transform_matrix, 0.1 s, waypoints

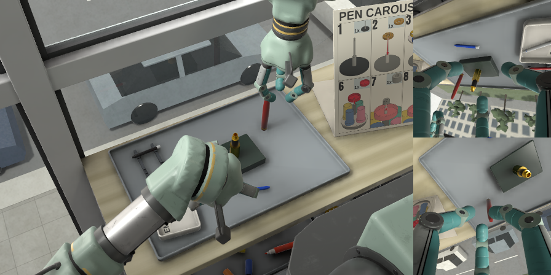R 517 -77 171, 0 0 -100, 86 51 0, 22, tips 0 -19 147, 16 10 147, -17 9 147. L 409 104 122, 36 -37 -86, -11 90 -43, 60, tips 0 38 147, 32 -19 147, -33 -19 147. Base. Camera -8 326 832, 57 -26 -78, -44 -90 -2
right matrix: -0.511 0.860 -0.001 0.517 0.860 0.511 -0.002 -0.077 -0.001 -0.002 -1.000 0.171; gripper: 0.022; thumb: 0.000 -0.019 0.147; index: 0.016 0.010 0.147; middle: -0.017 0.009 0.147
left matrix: -0.926 -0.107 0.362 0.409 -0.247 0.897 -0.367 0.104 -0.285 -0.429 -0.857 0.122; gripper: 0.060; thumb: 0.000 0.038 0.147; index: 0.032 -0.019 0.147; middle: -0.033 -0.019 0.147
base: 0.000 0.000 0.000

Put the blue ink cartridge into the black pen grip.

right matrix: -0.510 0.860 0.007 0.516 0.860 0.510 0.002 -0.076 -0.002 0.007 -1.000 0.172; gripper: 0.024; middle: -0.017 0.010 0.146
left matrix: -0.924 0.109 0.368 0.400 0.003 0.961 -0.277 0.083 -0.383 -0.255 -0.888 0.130; gripper: 0.061; thumb: 0.000 0.037 0.147
base: 0.000 -0.001 0.000
